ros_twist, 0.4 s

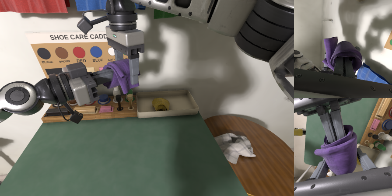R 501 -8 1081, 0 0 -100, 89 46 0, 68. L 488 19 1094, 46 -89 0, 88 46 6, 2. Base. Head -8 36. Camera 127 -12 1266, 80 -11 -59, -14 -99 0

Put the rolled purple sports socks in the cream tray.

right_twist: {linear: {x: 0.000, y: 0.000, z: 0.000}, angular: {x: 0.00, y: 0.00, z: 0.00}}
right_gripper: {position: 0.058}
left_twist: {linear: {x: 0.000, y: 0.000, z: 0.000}, angular: {x: 0.00, y: 0.00, z: 0.00}}
left_gripper: {position: 0.002}
cmd_vel: {linear: {x: 0.000, y: 0.000}, angular: {z: 0.000}}
head: {pan: 0.00, tilt: 0.00}
